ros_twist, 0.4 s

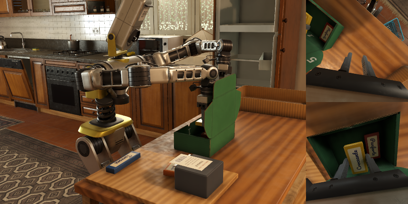R 507 6 962, 0 0 -100, 1 100 0, 50. L 442 276 1038, 0 -17 -98, -42 89 -16, 31. Base. Camera 1086 -1204 1405, -56 79 -26, 82 57 -3

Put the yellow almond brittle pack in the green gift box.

right_twist: {linear: {x: 0.002, y: 0.001, z: -0.160}, angular: {x: 0.00, y: 0.00, z: 0.00}}
right_gripper: {position: 0.047}
left_twist: {linear: {x: 0.000, y: 0.000, z: 0.000}, angular: {x: 0.00, y: 0.00, z: 0.00}}
left_gripper: {position: 0.031}
cmd_vel: {linear: {x: 0.000, y: 0.000}, angular: {z: 0.000}}
